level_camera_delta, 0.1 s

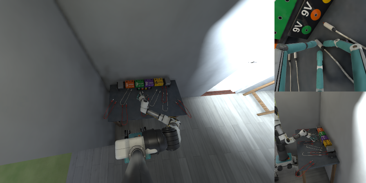R 29 1173 586, -18 64 75, 15 77 -62, 20, tips 0 -17 200, 15 7 199, -15 7 199. Base. Camera 1188, 0 88 47, 100 0 0

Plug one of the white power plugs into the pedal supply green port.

R500504500500500500502t500500500i500502501m500502501 B500500500
